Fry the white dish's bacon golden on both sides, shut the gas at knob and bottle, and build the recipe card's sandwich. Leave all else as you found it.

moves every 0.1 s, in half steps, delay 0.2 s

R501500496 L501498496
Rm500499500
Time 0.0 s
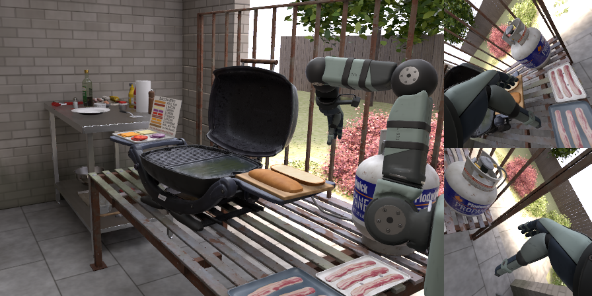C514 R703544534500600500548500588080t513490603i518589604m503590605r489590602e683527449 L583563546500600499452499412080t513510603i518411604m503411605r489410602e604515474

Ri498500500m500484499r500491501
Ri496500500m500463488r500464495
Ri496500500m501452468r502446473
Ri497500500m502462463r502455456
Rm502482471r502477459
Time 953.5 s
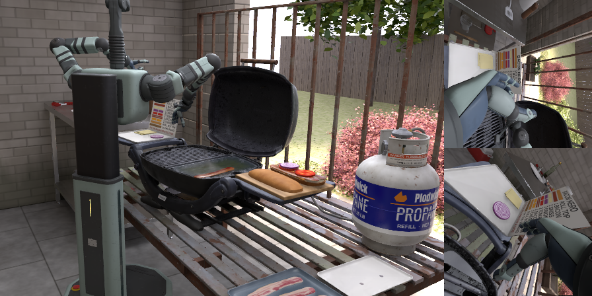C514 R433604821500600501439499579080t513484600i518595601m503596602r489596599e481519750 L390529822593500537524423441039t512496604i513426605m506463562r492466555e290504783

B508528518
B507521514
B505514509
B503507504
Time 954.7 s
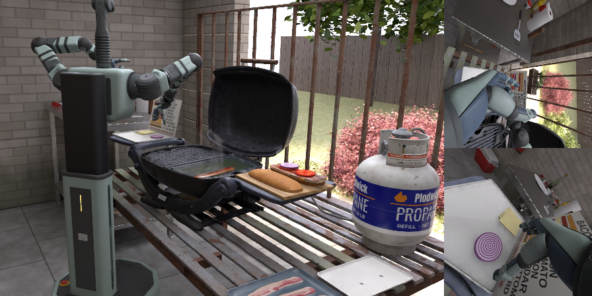C514 R414604833499600502434498575080t513484600i518595601m503596602r489596599e466519766 L371529832590500543528423442039t512496604i513426605m506463562r492466555e273504787

hold
hold
hold
hold
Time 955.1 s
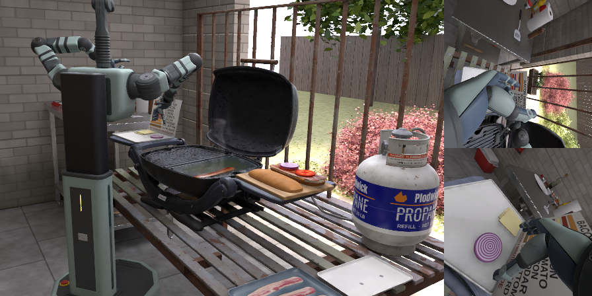C514 R414604833499600502434498575080t513484600i518595601m503596602r489596599e466519766 L371529832590500543528423442039t512496604i513426605m506463562r492466555e273504787

R495518495500502500500t500504502i500496502m500496502r500496502
R490542491t500506502i500495502m500498500
R486560490500504500500t500522505i499486504m500493501r500496502
R486564490500504502500t500502501i500498501m500498501
R490556491t500511502i500493502m500496501
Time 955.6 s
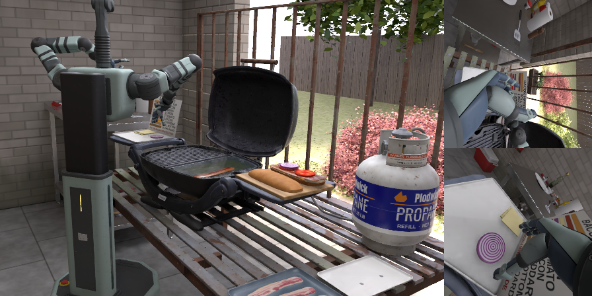C514 R412610832499600501435499576080t513487602i518591603m503593603r489593601e465523769 L371529832590500543528423442039t512496604i513426605m506463562r492466555e273504787

R495542495t500491498i500505499m500501501
R500530498
R499522496
R499512496i500502499
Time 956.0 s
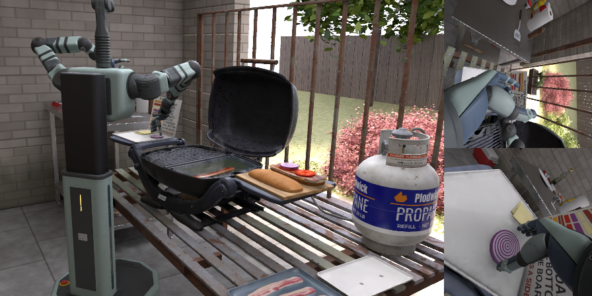C514 R410622832499600501436498577080t513494604i518587605m503590604r490592601e464530772 L371529832590500543528423442039t512496604i513426605m506463562r492466555e273504787

hold
hold
hold
hold
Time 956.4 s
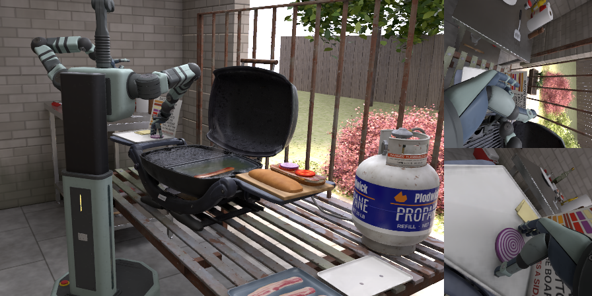C514 R410624831499600501436498577080t513488602i518591603m503591604r490592601e463531772 L371529832590500543528423442039t512496604i513426605m506463562r492466555e273504787

R502498500
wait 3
Rt500502501i500497501m500497501r500496501
Rt500504502i500496502m500495501r500495501
hold
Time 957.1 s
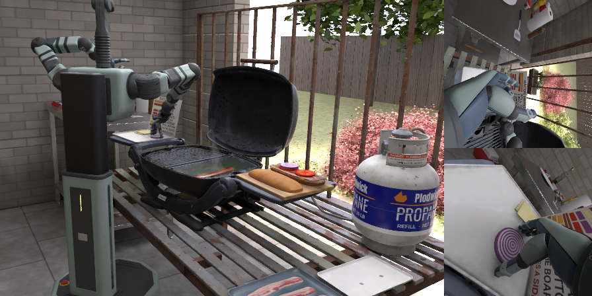C514 R410624832499600501436498577080t513488602i518590603m503591605r490591602e463531772 L371529832590500543528423442039t512496604i513426605m506463562r492466555e273504787

Rm500495500r500495500
Rt500503501i500497501m500495500r500495500
Ri500495501m500495500
Rt500505500i500496500m500495500r500495500
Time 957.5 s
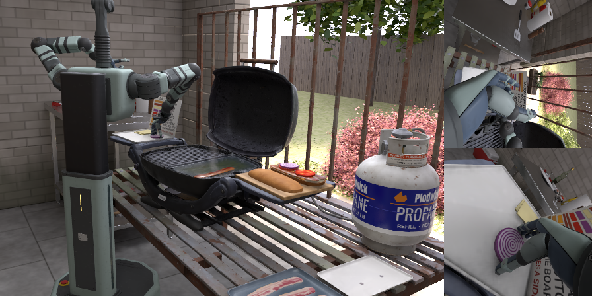C514 R410624832499600501436498577080t513492604i518587605m503585605r490584602e463531772 L371529832590500543528423442039t512496604i513426605m506463562r492466555e273504787

Rt500505500i500497500m500495500r500495500
Rt500505500i500497499m500495500r500495500
Rt499500500i500496500m501500500r500495500
Ri500496500r500495500
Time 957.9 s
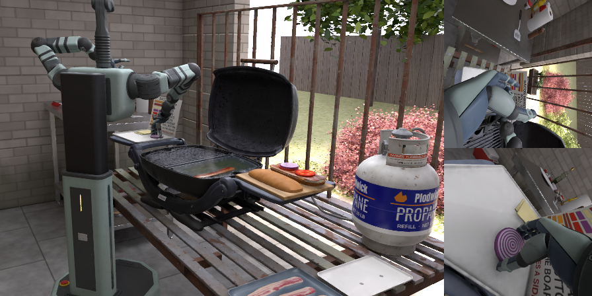C514 R410624832499600501436498577072t513496604i517581605m503580605r490578602e463531772 L371529832590500543528423442039t512496604i513426605m506463562r492466555e273504787

Rt500506501i500499500m500499500r500498500
Rt501512501i500498500m500497500
hold
Rt500508501i500497501
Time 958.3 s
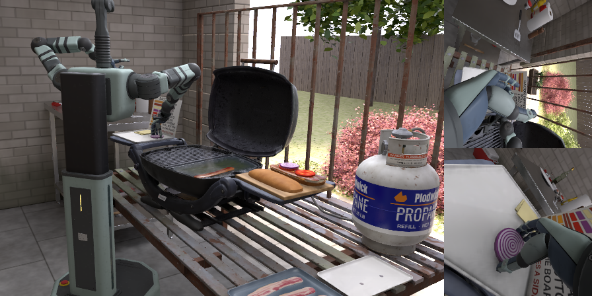C514 R410624832499600501436498577071t513497604i518581605m504580605r490575602e463531772 L371529832590500543528423442039t512496604i513426605m506463562r492466555e273504787

Ri500496501
hold
hold
Rt500505500i500497500
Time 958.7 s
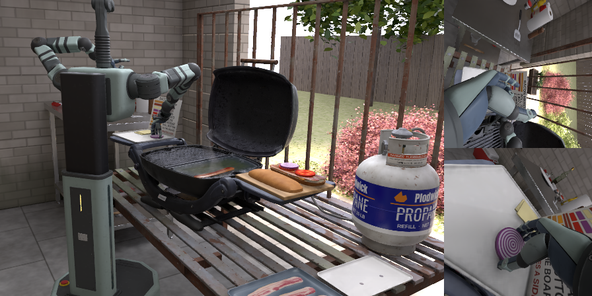C514 R410624832499600501436498577069t513498605i518580605m504580605r490575602e463531772 L371529832590500543528423442039t512496604i513426605m506463562r492466555e273504787

Rt500502500i500499500m500499500
Rt500499500i500501500m500501500
Rr500501500
Rt500499500i500501500m500502500r500502500
Rt500499500i500501500
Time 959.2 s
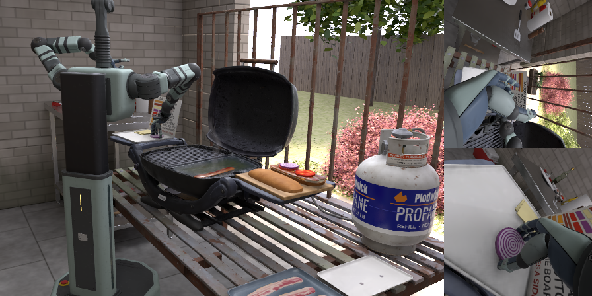C514 R410624832499600501436498577071t513497604i518581605m504581605r490575602e463531772 L371529832590500543528423442039t512496604i513426605m506463562r492466555e273504787

Rt500497500i500503500m500503500r500504500
Rt500497500i500503500m500503500
hold
hold
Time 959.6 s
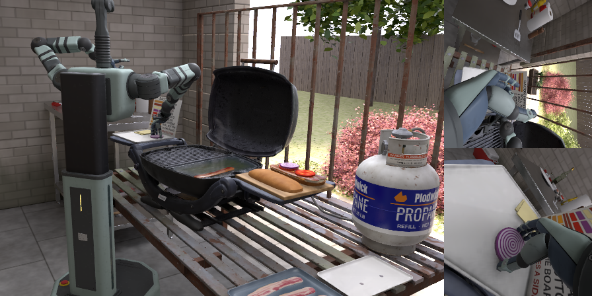C514 R410624832499600501436498577078t513494604i518585605m504584605r490579602e463531772 L371529832590500543528423442039t512496604i513426605m506463562r492466555e273504787

hold
R500500498500502498500
R500502498497502496500
R500500498498500498500
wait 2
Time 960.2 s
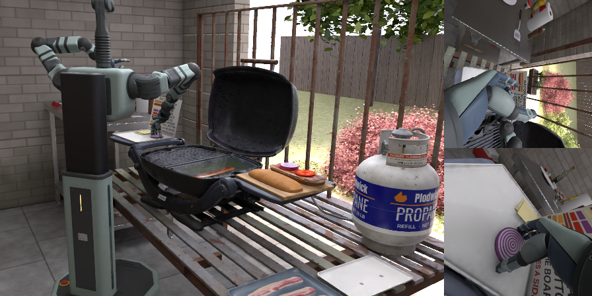C514 R410624832500600500437500578079t513493604i518585605m504585605r490580602e463530773 L371529832590500543528423442039t512496604i513426605m506463562r492466555e273504787

Rt500503500i500497500m500498500r500499500
Rt500506500i500494500m500494500r500495500
hold
Rr500495500
Rt500500501i500500501m500494500r500495500
Rr500495500
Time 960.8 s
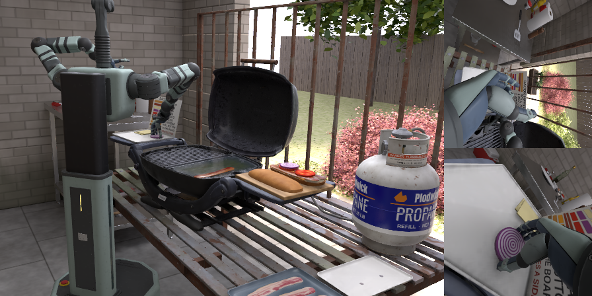C514 R410624832500600500437500577072t513496604i518581605m504582605r490575602e463531773 L371529832590500543528423442039t512496604i513426605m506463562r492466555e273504787

Rm500494500r499500500
Rt500507501i500497500m500500501r500502500
Rt500511501i500495500r500503500
Rr500501500
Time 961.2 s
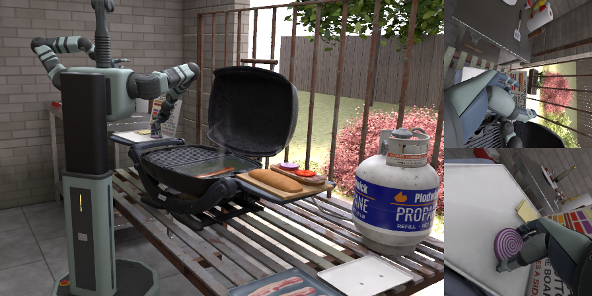C514 R410624832500600500437500577071t513496605i518580606m503579605r489574602e463531773 L371529832590500543528423442039t512496604i513426605m506463562r492466555e273504787

Rm500499500
Rt500507500m500498500r500499500
hold
hold
hold
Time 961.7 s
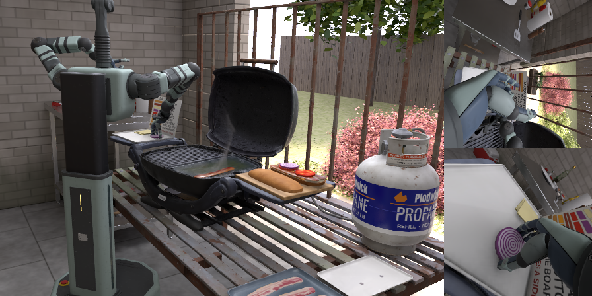C514 R410624832500600500437500577069t513498604i518580605m504580605r489574602e463531773 L371529832590500543528423442039t512496604i513426605m506463562r492466555e273504787

R502498498
R502494498
R500492500
R500490500
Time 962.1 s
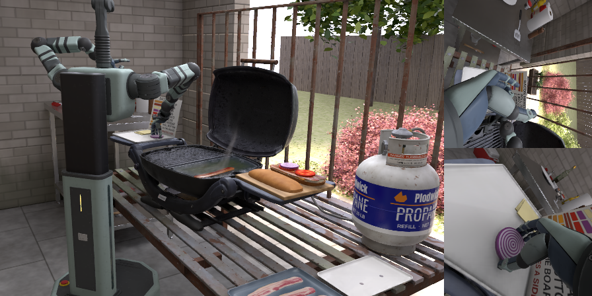C514 R411624831500600500437500577069t513498604i518580605m503580605r489574602e463530772 L371529832590500543528423442039t512496604i513426605m506463562r492466555e273504787

R500488498
R499486496
R500486498
R500488498
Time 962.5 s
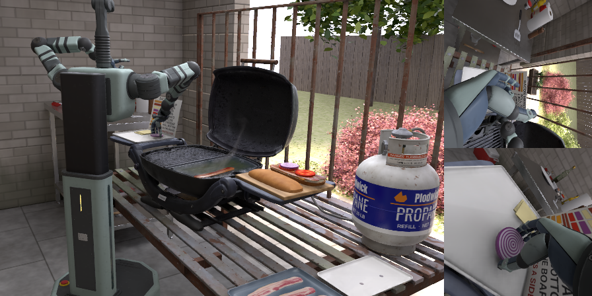C514 R410622832500600500437500577069t513498604i518580605m503580605r489574602e463529772 L371529832590500543528423442039t512496604i513426605m506463562r492466555e273504787

R500488498
hold
R502496498
hold
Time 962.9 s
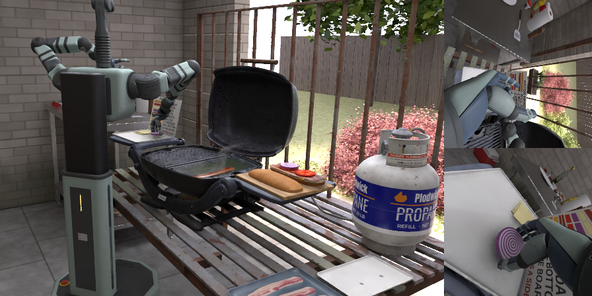C514 R410620832500600500437500577069t513498604i518580605m503580605r489574602e463527772 L371529832590500543528423442039t512496604i513426605m506463562r492466555e273504787

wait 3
R500498498
R500496498
R500494498
Rt499505501i500495501m500497500
R501496496
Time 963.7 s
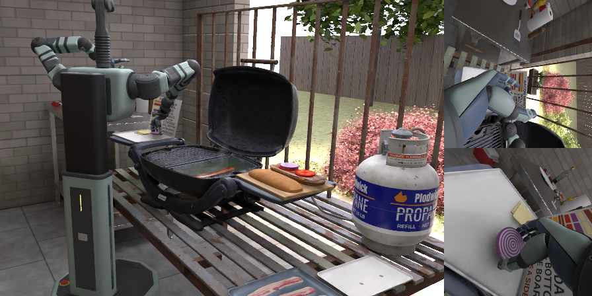C514 R410619832500600500437500577069t513498604i518580605m503580605r489574602e463527771 L371529832590500543528423442039t512496604i513426605m506463562r492466555e273504787

R502494498
R502494498
R500494498
hold
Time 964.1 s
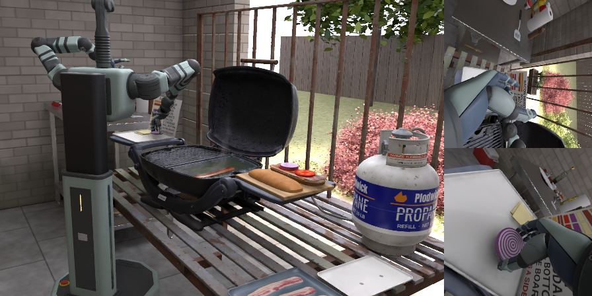C514 R411618832500600500437500577069t512498604i518579606m504580605r489574602e463526771 L371529832590500543528423442039t512496604i513426605m506463562r492466555e273504787

R500496498
R500494498
Rt501507501i499497500m500498500
R502496498
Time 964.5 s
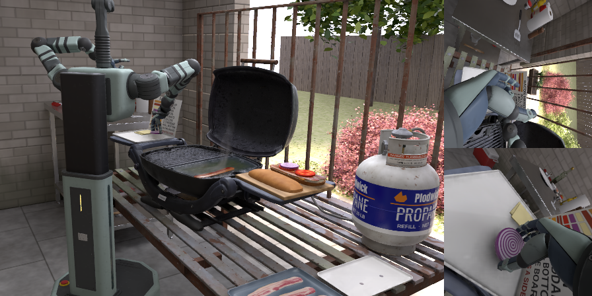C514 R410618832500600500437500577069t512498604i518579606m504580605r489574602e463526771 L371529832590500543528423442039t512496604i513426605m506463562r492466555e273504787

hold
hold
hold
hold
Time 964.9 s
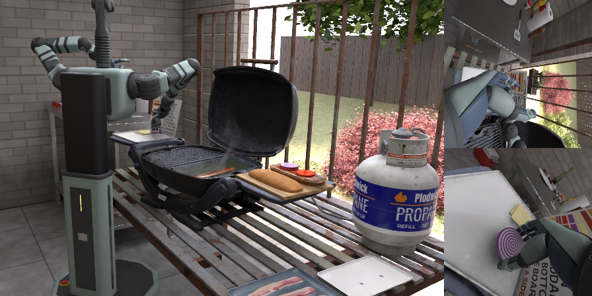C514 R411617832500600500437500577069t513498605i517580605m503580605r489574602e463526771 L371529832590500543528423442039t512496604i513426605m506463562r492466555e273504787

R500490498e504502497
R500480498
R500468498
R501460496500502500500
R508458488500512500500
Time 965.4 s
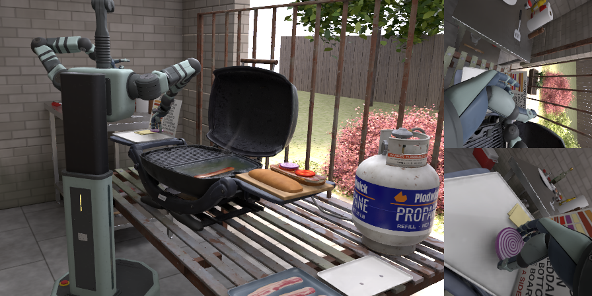C514 R411614832500600500437500578069t513498605i517580605m503580605r489574602e464524770 L371529832590500543528423442039t512496604i513426605m506463562r492466555e273504787

R519464479500522500500
R524476472500530500500
R528486471500534500500
R528490471500534500500
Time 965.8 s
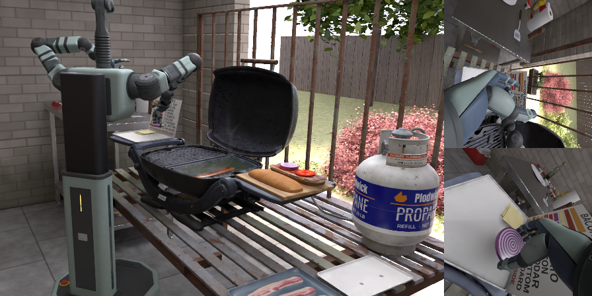C514 R414606828500600500449500586069t513498605i517580605m503580605r489574602e466518765 L371529832590500543527423442039t512496604i513426605m506463562r492466555e273504787

R528490471500534500500
R527490469500536500500
R527490469500536500500e506488487
R527490469500536498500e503490491
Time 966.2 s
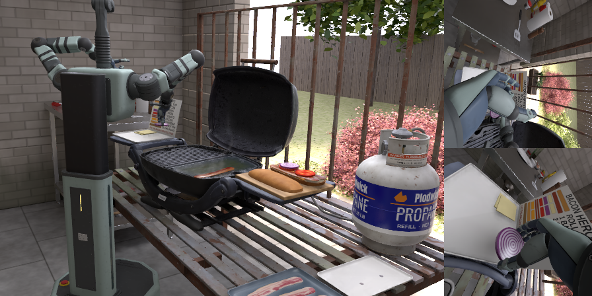C514 R420604822500600500473500596069t513498605i517580605m503580605r489574602e469514761 L371529832590500543528423442039t512496604i513426605m506463562r492466555e273504787

R528490471500534500500e497486494
R526492471500534500500e493482495
R524492472500532500500
R518492477498526500500
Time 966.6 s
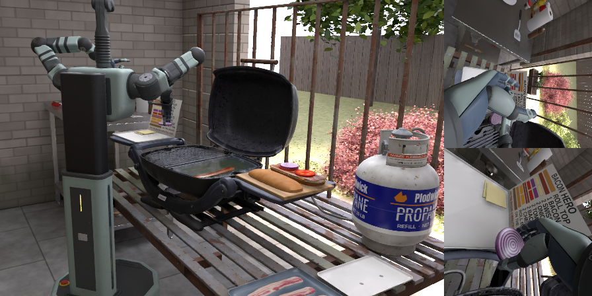C514 R426603816500600501500499600069t513498605i517580605m503580605r489574602e469511758 L371529832590500543528423442039t512496604i513426605m506463562r492466555e273504787

R513494484500520500500
R509496490t499506501i501496501
hold
hold
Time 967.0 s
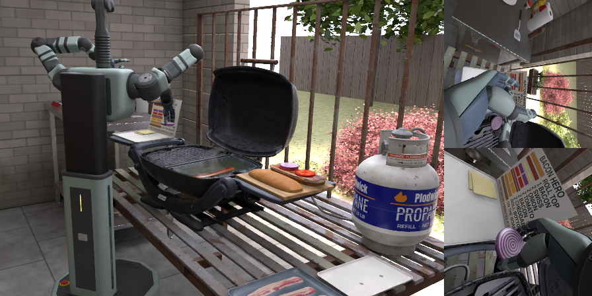C514 R429602813500600501514499599069t513498605i517580605m503580605r489574602e467508758 L371529832590500543528423442039t512496604i513426605m506463562r492466555e273504787

hold
hold
hold
R497500496
R497502496
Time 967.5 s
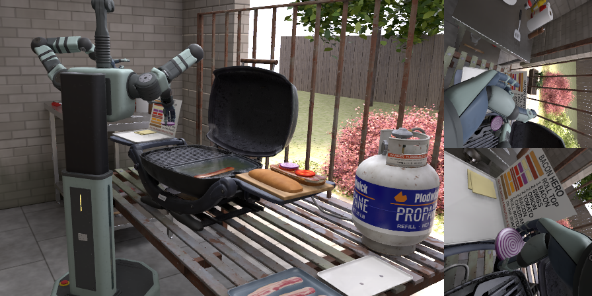C514 R429602813500600500514500599069t512498605i518579606m503580605r489574602e467508758 L371529832590500543528423442039t512496604i513426605m506463562r492466555e273504787

Rt501506500i499496500
hold
hold
hold
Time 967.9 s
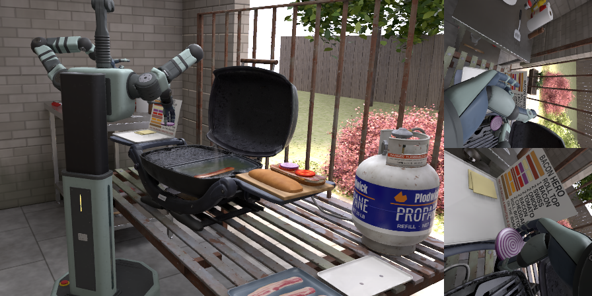C514 R429602813500600500514500599069t512498604i518579605m503580605r489574602e467509758 L371529832590500543528423442039t512496604i513426605m506463562r492466555e273504787

B500498499
B498493494
B496486488
B494479481
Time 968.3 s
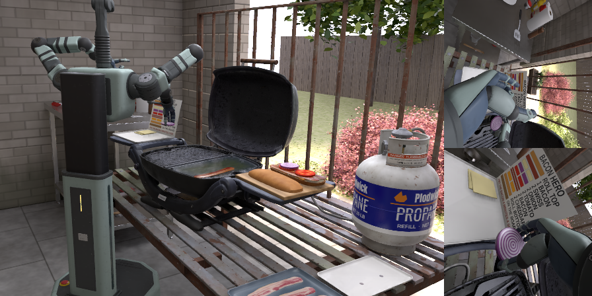C514 R431602811500600500515500599069t513498604i518579605m503580605r489574602e468509757 L373530831591500542527423442039t512496604i513426605m506463562r492466555e275504787

B492472475
B490465468
R503498495 B489459463
B487454458
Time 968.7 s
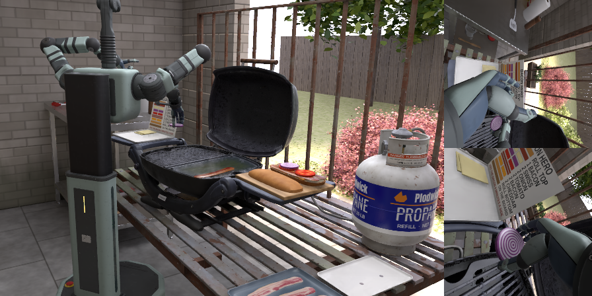C514 R447602800500600500522500598069t513498604i518579605m503580605r489574602e482509742 L391529824593500536523423440039t512496604i513426605m506463562r492466555e291504787

B485449454
B483444450
R501498494500500500500 B482440446
R501498494 B480437443
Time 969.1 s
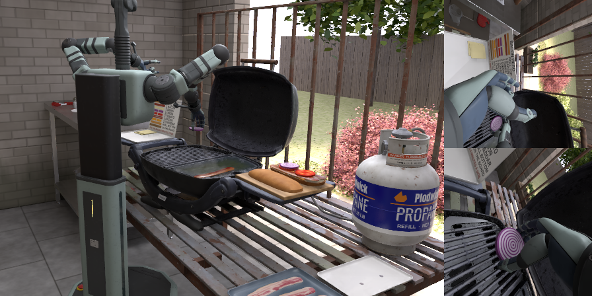C514 R482602771500600500537500593069t513498604i518579605m503580605r489574602e503508713 L430530803598500521513423438039t512496604i513426605m506463562r492466555e320504783

B480435441
B479434440
B479433439
B479433439
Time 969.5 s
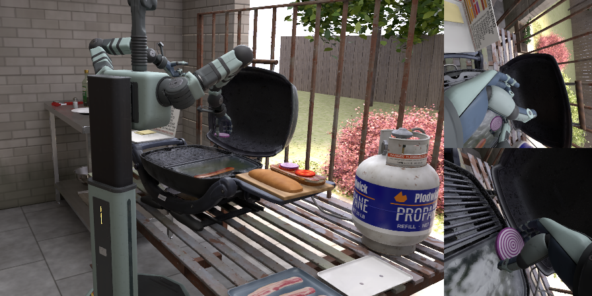C514 R515602730500600500553500585069t513498604i518579605m503580605r489574602e525508671 L470529771600500503502423436039t512496604i513426605m506463562r492466555e357504772

B479433439
B479435441
B480437443
B482440445
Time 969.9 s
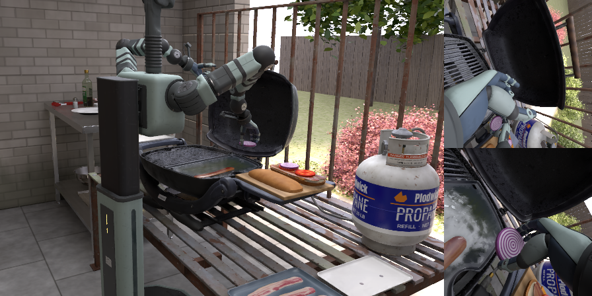C514 R537602690500600500566500575069t513498604i518579605m503580605r489574602e539508624 L500529738599500487491423437039t512496604i513426605m506463562r492466555e393504754

B483443448
B485448453
B486453458
B488459463
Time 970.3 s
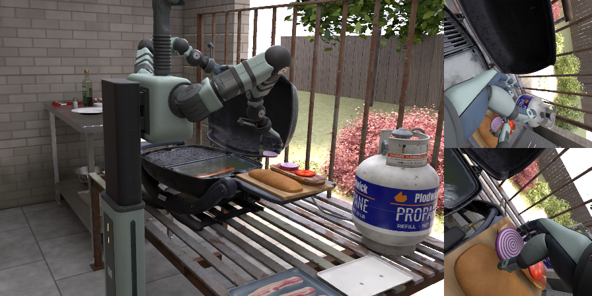C514 R553602647500600500577500563069t513498604i518579605m503580605r489574602e544508582 L523529700596500471481423439039t512496604i513426605m506463562r492466555e421504734

B490464468
B492470473
B494477480
B496485486
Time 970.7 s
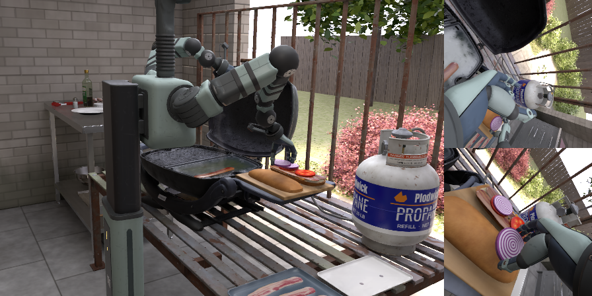C514 R559602619500600500583500555069t513498604i518579605m503580605r489574602e544508555 L535529675592500462475423441039t512496604i513426605m506463562r492466555e436504719

B498492493
hold
hold
hold
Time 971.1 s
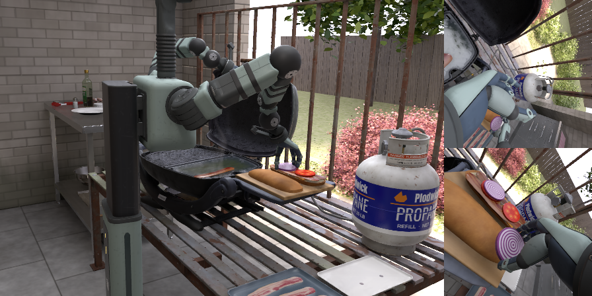C514 R561602612500600500585500553069t513498604i518579605m503580605r489574602e544508548 L538529668591500459474423442039t512496604i513426605m506463562r492466555e440505715

hold
hold
R514502512
R530504533
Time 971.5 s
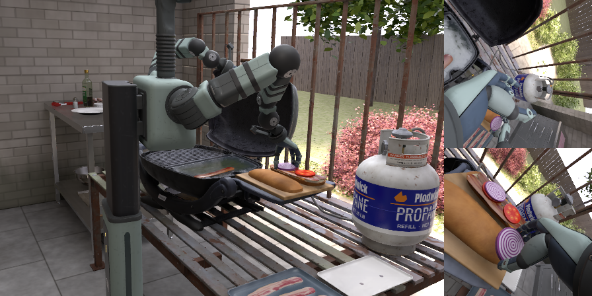C514 R560602613500600500585500553069t513498604i518579605m503580605r489574602e544508548 L538529669591500459474423442039t512496604i513426605m506463562r492466555e440504715

R545508553500498500500
R557510563502496498500
R564510568
R564510566502498498500
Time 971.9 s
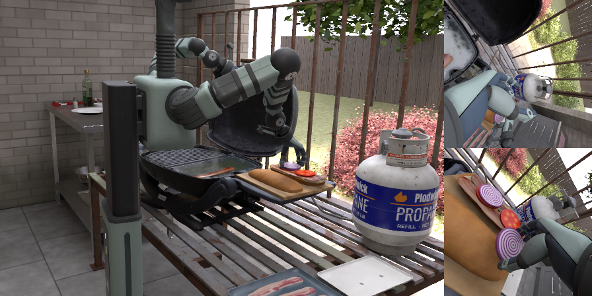C514 R572604625501600500584499554069t513498604i518579605m503580605r489574602e546512556 L538529669591500459474423442039t512496604i513426605m506463562r492466555e440504715

R557512559
R544516547
R525522526
R508526509
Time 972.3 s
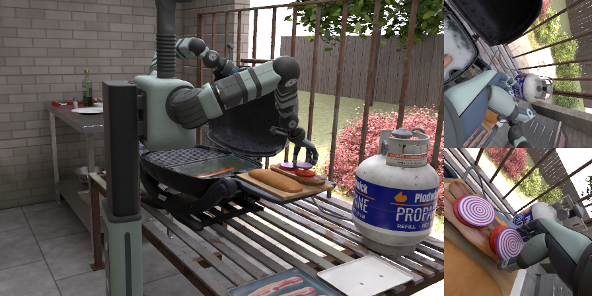C514 R583608637501600501583499555069t513498604i518579605m503580605r489574602e547518568 L538529669591500459474423442039t512496604i513426605m506463562r492466555e440504714

R500522498e508524501
R499516496e508520497
Re504512499
hold
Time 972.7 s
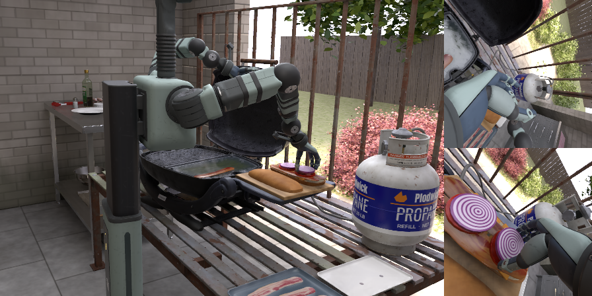C514 R584612638501600501584499555069t513498604i518579605m503580605r489574602e549522569 L538529669591500459474423442039t512496604i513426605m506463562r492466555e440504715

R498498498
hold
Rt501505501i500497500m500499500
Rt500502500i500499500
Rt500499500i500501500m500501500
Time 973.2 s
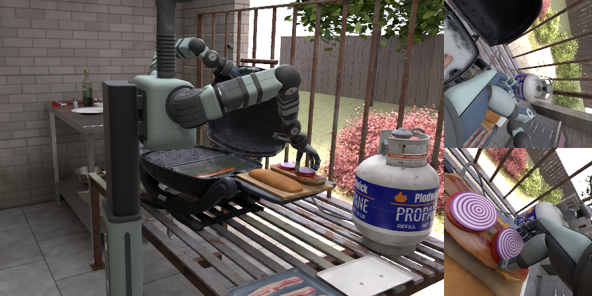C514 R584612638501600501584498555069t513498604i518579605m503580605r489574602e549523569 L538529669591500459474423442039t512496604i513426605m506463562r492466555e440504715

Rr500501500
Rt500499500i500501500m500501500r500502500
Rt500499500i500501500m500501500
Rt500497500i500503500m500503500r500504500
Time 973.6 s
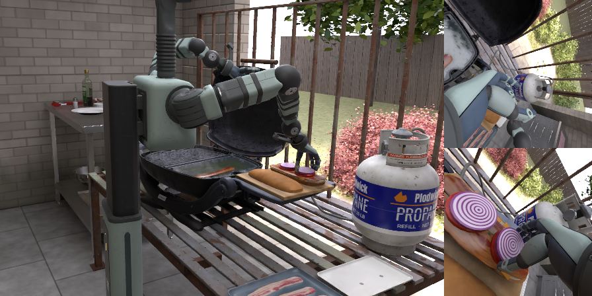C514 R584612638501600501584498555072t513496604i518581605m503581605r489575602e549523569 L538529669591500459474423442039t512496604i513426605m506463562r492466555e440504715

Rt500494499i500506500m500506500r500509500
Rt500492498i500509498m500509499r500512500
Rm500508499r500511499
Rr500509499
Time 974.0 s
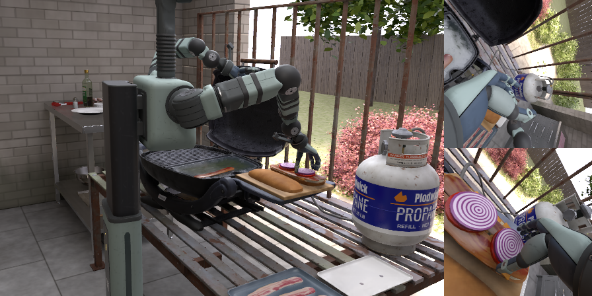C514 R584612638501600501584498555080t513489603i518589604m503588605r489585602e549523569 L538529669591500459474423442039t512496604i513426605m506463562r492466555e440504715

hold
hold
hold
R498478498502498500500t500496498i500504498m500504498r500504497
R492458501502496500500
